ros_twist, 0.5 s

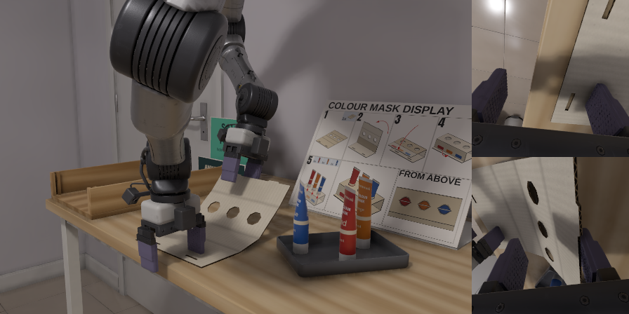R 72 -213 106, 24 20 -95, -73 -61 -31, 60. L 213 -24 13, -2 -1 -100, -77 -63 2, 93. Base. Camera 184 754 322, -10 -98 -17, -99 11 0

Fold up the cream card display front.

right_twist: {linear: {x: 0.056, y: 0.048, z: 0.016}, angular: {x: -0.08, y: 0.10, z: 0.00}}
right_gripper: {position: 0.015}
left_twist: {linear: {x: 0.000, y: 0.000, z: 0.000}, angular: {x: 0.00, y: 0.00, z: 0.00}}
left_gripper: {position: 0.094}
cmd_vel: {linear: {x: 0.000, y: 0.000}, angular: {z: 0.000}}
